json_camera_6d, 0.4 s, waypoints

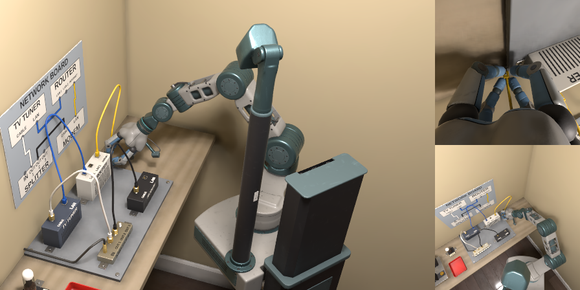R -368 42 2002, -73 62 31, -62 -39 -69, 15, tips 0 -20 158, 20 0 158, 0 15 156, -17 0 157. Base. Camera 1312, 7 -79 -61
{"arm": {"position": [-0.368, 0.042, 2.002], "rotation": [0.303, 0.687, -0.661, -0.617, -0.387, -0.685], "gripper": 0.015, "thumb": [0.000, -0.020, 0.158], "index": [0.020, 0.000, 0.158], "middle": [0.000, 0.015, 0.156], "ring": [-0.017, 0.000, 0.157]}, "base": [0.000, 0.000, 0.000]}

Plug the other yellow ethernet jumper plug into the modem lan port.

{"arm": {"position": [-0.360, 0.025, 1.984], "rotation": [0.306, 0.685, -0.661, -0.615, -0.388, -0.687], "gripper": 0.000, "thumb": [0.000, -0.020, 0.158], "index": [0.020, 0.000, 0.158], "middle": [0.000, 0.003, 0.150], "ring": [-0.003, 0.000, 0.149]}, "base": [0.000, 0.000, 0.000]}
